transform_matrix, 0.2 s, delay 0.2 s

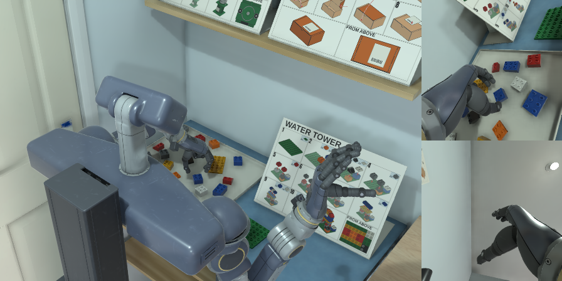R 294 -417 529, 53 -74 41, -13 41 90, 96, tips 15 -12 123, 21 106 124, 4 106 125, -13 107 122, -28 104 102. L 511 240 65, 0 0 -100, -78 62 0, 47, tips 15 -16 124, 23 -77 126, 6 -78 125, -10 -40 66, -21 -39 60. Base. Camera -584 -744 1229, 62 53 -58, 65 -76 1
right matrix: 0.838 -0.134 0.529 0.294 0.533 0.409 -0.741 -0.417 -0.117 0.903 0.414 0.529; gripper: 0.096; thumb: 0.015 -0.012 0.123; index: 0.021 0.106 0.124; middle: 0.004 0.106 0.125; ring: -0.013 0.107 0.122; little: -0.028 0.104 0.102
left matrix: -0.622 -0.783 0.004 0.511 -0.783 0.622 0.000 0.240 -0.003 -0.003 -1.000 0.065; gripper: 0.047; thumb: 0.015 -0.016 0.124; index: 0.023 -0.077 0.126; middle: 0.006 -0.078 0.125; ring: -0.010 -0.040 0.066; little: -0.021 -0.039 0.060
base: 0.000 0.000 0.000

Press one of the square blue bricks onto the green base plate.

right matrix: 0.838 -0.134 0.529 0.294 0.533 0.411 -0.740 -0.415 -0.118 0.902 0.416 0.530
left matrix: -0.613 -0.790 0.000 0.510 -0.790 0.613 -0.003 0.242 0.002 -0.002 -1.000 0.062; gripper: 0.046; thumb: 0.015 -0.015 0.124; ring: -0.010 -0.041 0.066
base: 0.000 0.000 0.001
